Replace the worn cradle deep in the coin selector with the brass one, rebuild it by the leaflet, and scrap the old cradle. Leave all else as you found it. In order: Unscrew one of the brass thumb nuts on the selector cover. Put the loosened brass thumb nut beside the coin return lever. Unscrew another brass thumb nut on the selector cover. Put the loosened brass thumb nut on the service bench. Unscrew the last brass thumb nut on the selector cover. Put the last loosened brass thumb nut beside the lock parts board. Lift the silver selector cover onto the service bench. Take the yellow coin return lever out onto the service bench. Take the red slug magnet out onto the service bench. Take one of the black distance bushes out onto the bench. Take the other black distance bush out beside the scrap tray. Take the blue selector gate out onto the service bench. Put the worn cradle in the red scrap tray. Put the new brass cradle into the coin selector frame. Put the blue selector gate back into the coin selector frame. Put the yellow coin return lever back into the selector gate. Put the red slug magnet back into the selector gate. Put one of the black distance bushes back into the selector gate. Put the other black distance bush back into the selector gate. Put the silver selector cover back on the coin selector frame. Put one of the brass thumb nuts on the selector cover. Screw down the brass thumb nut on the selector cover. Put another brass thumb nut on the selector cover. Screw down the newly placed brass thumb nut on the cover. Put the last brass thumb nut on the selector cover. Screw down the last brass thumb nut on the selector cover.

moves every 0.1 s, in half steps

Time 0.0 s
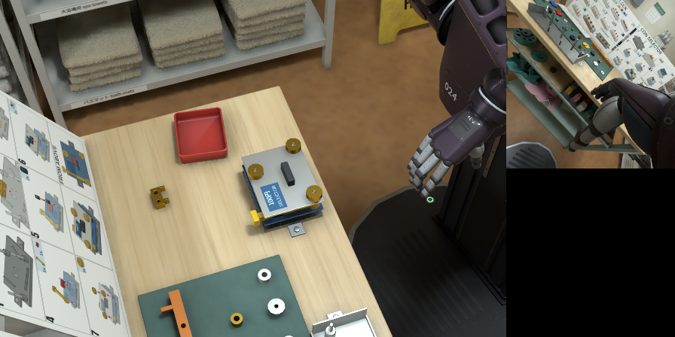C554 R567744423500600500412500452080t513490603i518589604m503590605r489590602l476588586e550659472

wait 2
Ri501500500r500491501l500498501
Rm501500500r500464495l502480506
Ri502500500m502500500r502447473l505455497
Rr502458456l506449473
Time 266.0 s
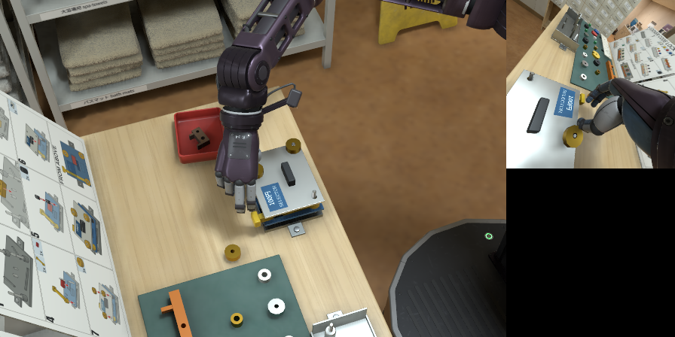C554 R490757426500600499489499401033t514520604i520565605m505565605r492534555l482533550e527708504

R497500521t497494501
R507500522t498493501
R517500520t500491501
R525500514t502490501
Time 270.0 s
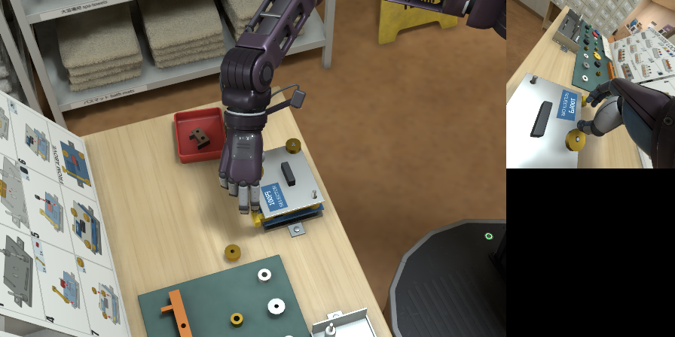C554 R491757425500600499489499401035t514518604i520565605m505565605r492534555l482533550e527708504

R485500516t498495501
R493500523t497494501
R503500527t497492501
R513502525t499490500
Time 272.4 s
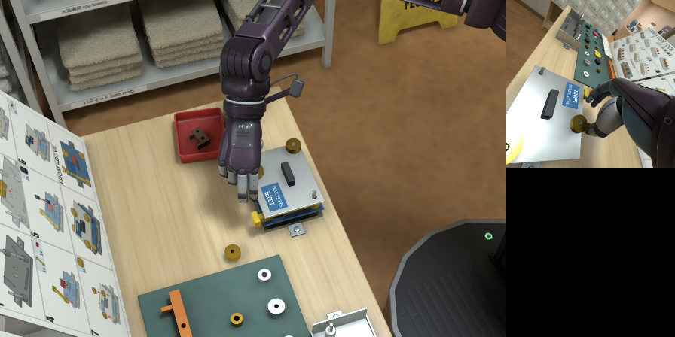C554 R492756430499600499490499401034t500519603i520565605m505565605r492534555l482533550e529708509

R533498511t518484502
R527498524t522486502
R514498532t526485502e511496526
R506498532t529482502
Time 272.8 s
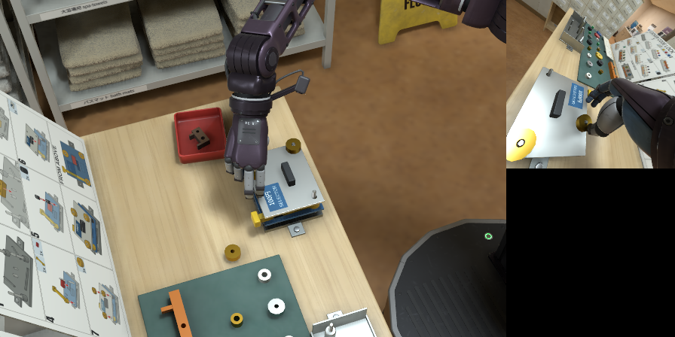C554 R493756432499600498491498400031t497521602i520565605m505565605r492534555l482533550e530708513

R501500525503504497500t531478501
R502504518t529475500
Rt510491499
Rt491506501
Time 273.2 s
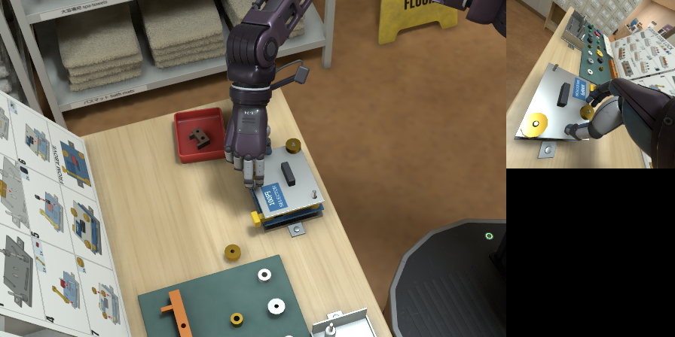C554 R493756437500600499489499401051t527502603i520565605m505565605r492534555l482533550e531708514

R500502494501500501500t487511502
Rt491509501
Rt495505500
hold
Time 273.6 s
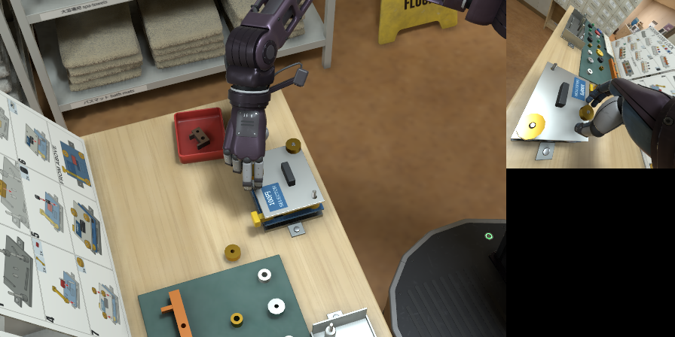C554 R493757436500600500489500401040t514513605i520565605m505565605r492534555l482533550e531708514

hold
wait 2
Rt500505500i500495501m500495500
hold
Rt500505500i500495500m500495500
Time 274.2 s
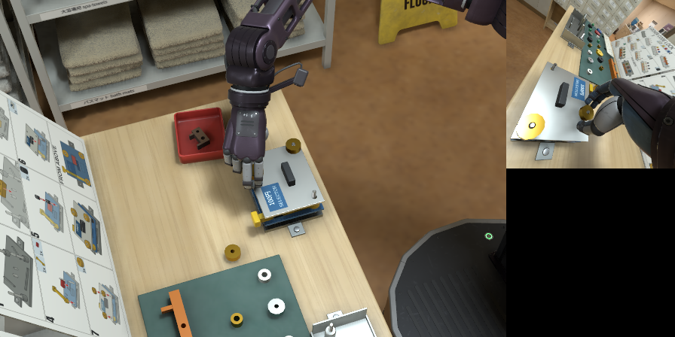C554 R493756436500600500489500401031t513517605i520561606m505561605r492534555l482533550e531708513

Rt500505500i500493500m500495500
Rt499505500i500493500m500495500
Rt499505500i500494500m500495500
Rt500505500i500493500m500494500
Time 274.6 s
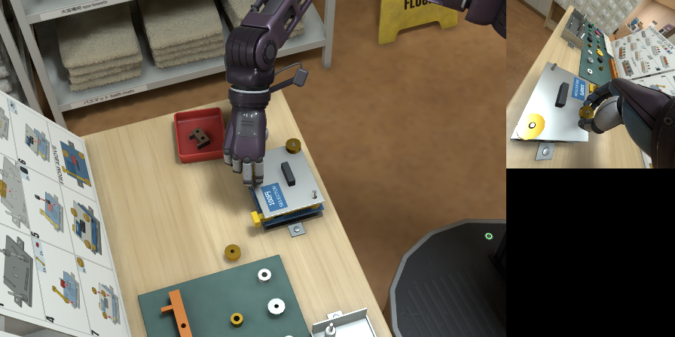C554 R493756436500600500489500401021t512521605i520555606m505555606r492534555l482533550e531708513

Rt500500499i500498500m500494500
Rt500504499i500496499m500499499
Rt501511497i499494498m500497498r500500499l500500499
Rt502518495i498491497m500494497r500500497l501500498
Rt502520493i498489496m500492496
R501498499500508500500t502519494m500491496l501500498
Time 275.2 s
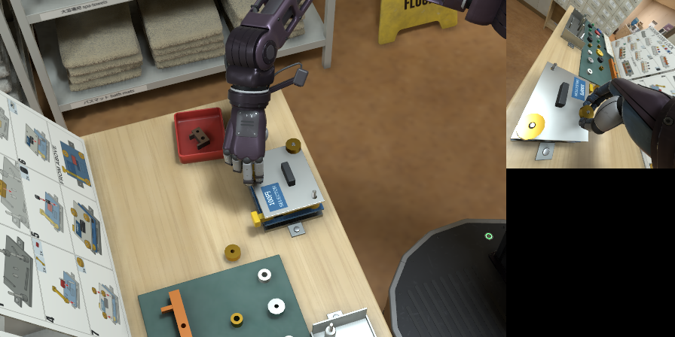C554 R493757436500600500489500401018t512523604i520554606m505554605r492534553l483533548e531708513

R501498499500536500500r500500498l500500498
R503498500500562500500t503518495m499492497r500500498l500500498
R503496500500576500500t504514497i498492498m499494498r500500498l500500498
R501498499500578500500r500500498e509460502
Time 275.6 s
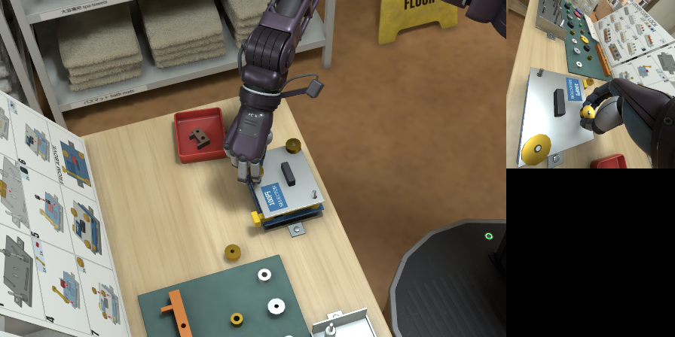C554 R493757436500600500456500410017t510524604i521552605m505555606r492534551l482533546e532704516

R500498500500578500500t505515496i498492498m499490497r500500498l500501498
R499498501500580500500t506517494i498492497m499489495r500500498
R500500500500490500500t508518494m499487495r500501498l500501498
Ri498492497
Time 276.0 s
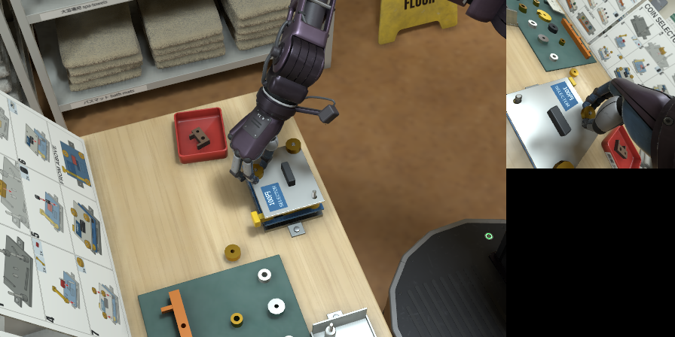C554 R494757435501600501428501431016t508524604i521551605m504556606r492534549l482534544e532700514

Rt510517495l500501499
Ri498491497r500501499
hold
Rt505514496i498493498m501491497
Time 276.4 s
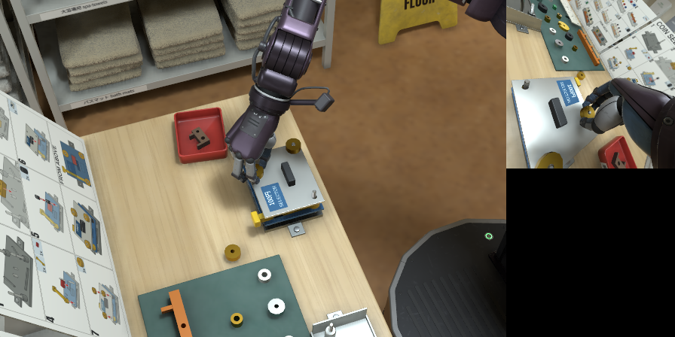C554 R493757436500600500438500422016t511524604i521552605m504554606r492535547l482535543e532700515

Rt502506499i499497499m500497499
Rt500499500i500501500m500501500r500499501
Rt500497500i500503500m499503500
Rt501495500i500505500m500504500
Rt501490499i499513499m500510499r500500503l500500502
Rt501493500i499512499m501507499r500499503l500499503
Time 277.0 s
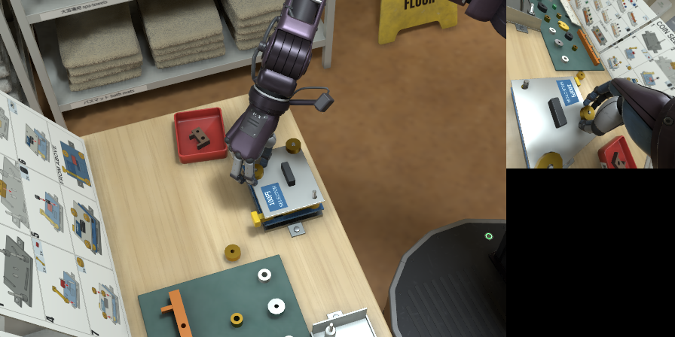C554 R493757436501600500438500422025t511519604i521556606m504559606r492534548l482535543e532700515

Rt501496500i499507500r500498503l500498505
Ri499501500r500500504
Rl500500502
R503496497r500501503l500500501
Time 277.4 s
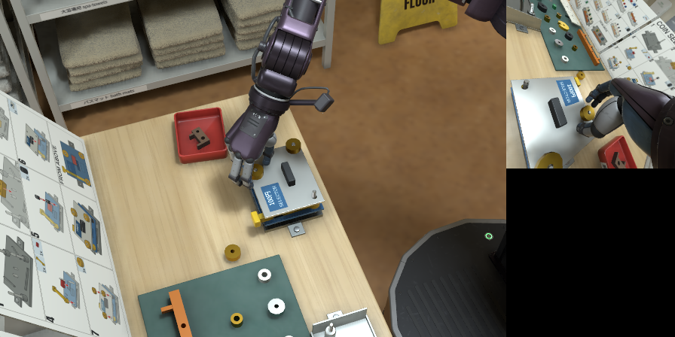C554 R493757436501600500438500422038t512514604i520565605m505565605r492534553l482533548e532700515

R503476497l501500502
R501452493
R491450465
R480464430
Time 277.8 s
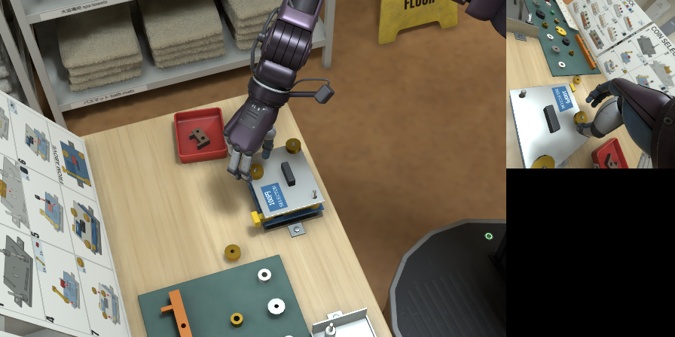C554 R493750434500600500438500422038t512514604i520565605m505565605r492534555l482533550e532698513

R470482400
R465494387
R468516393500498503500e476512392
R473536408e483522403
